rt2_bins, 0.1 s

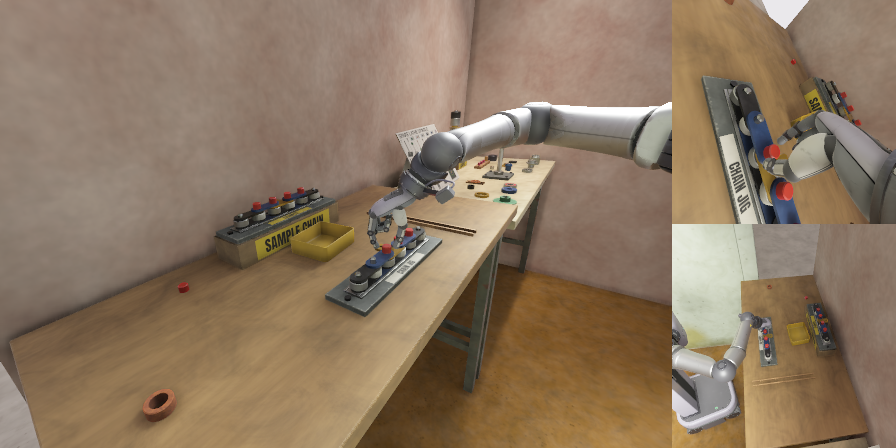R 528 -72 68, 0 0 -100, 96 27 0, 15, tips 13 20 105, 13 58 106, 6 38 56, -8 35 50. Base. Camera 376 466 340, 41 -83 -38, -91 -42 -6

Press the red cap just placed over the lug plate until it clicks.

0 129 129 129 128 128 128 207 128 128 128 128 128 128 128 128 129 128 128 129 128 128 128
